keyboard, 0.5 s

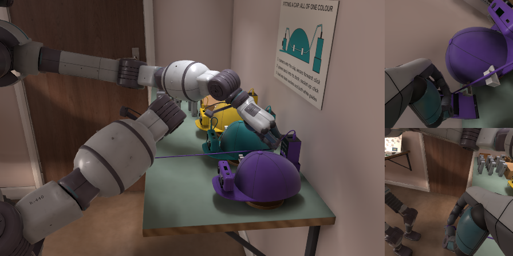R -204 477 881, -48 88 -5, -10 0 99, 0, tips 24 44 133, 27 70 136, 9 56 78. L 259 458 941, 54 83 14, -46 14 88, 0, tips 23 -51 133, 29 -64 135, 8 -56 79. Base. Camera 573, 0 39 92, 100 0 0

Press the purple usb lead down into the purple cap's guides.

R> thumb 0 -2 1 index 0 2 1
